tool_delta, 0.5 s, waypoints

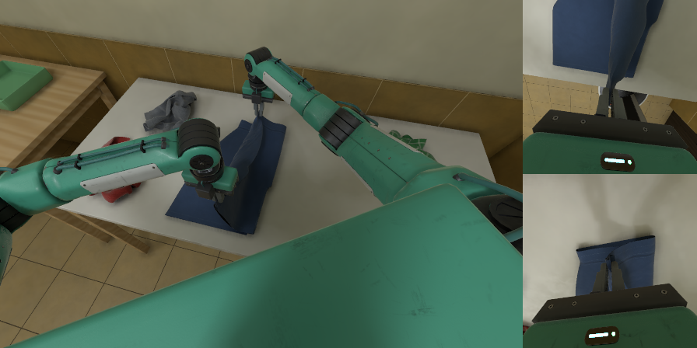R -9 626 687, -1 100 0, 97 1 -24, 8. L -111 524 265, 0 100 1, 97 1 -24, 5. Base. Head -20 57. Camera 1523, 0 84 54, 100 0 0

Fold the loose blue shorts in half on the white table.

R500487511500500500499 L501439528500500500499 B500500500 E500500
